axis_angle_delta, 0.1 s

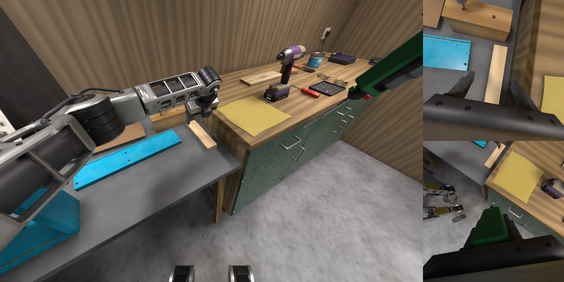R 410 -343 363, 25 35 -90, 96 -21 18, 42. L 615 57 117, 39 24 -89, 51 -86 -1, 80. Base. Head 0 44. Camera 122 0 461, 72 0 -70, 0 -100 0

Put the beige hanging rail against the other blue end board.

right position: 0.0 0.0 0.1; rotation: 0.86 -0.48 0.16 0.1; gripper: 3.1
left position: 0.2 -1.4 -4.1; rotation: -0.68 0.31 0.66 2.6
base: 0.0 0.0 0.0
